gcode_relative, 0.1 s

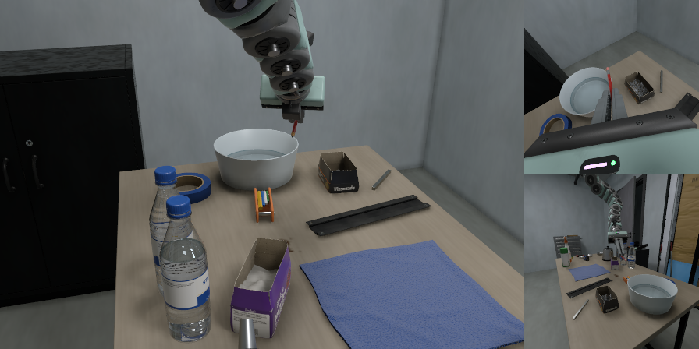R 488 0 964, 73 -29 -62, -38 -93 0, 6. Base. Camera -416 294 1284, 88 -22 -43, -24 -97 -1

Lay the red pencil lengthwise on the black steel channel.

G91 G1 X-6.1 Y-8.3 Z-6.2 A0.0 B0.0 C-4.1 S0.0
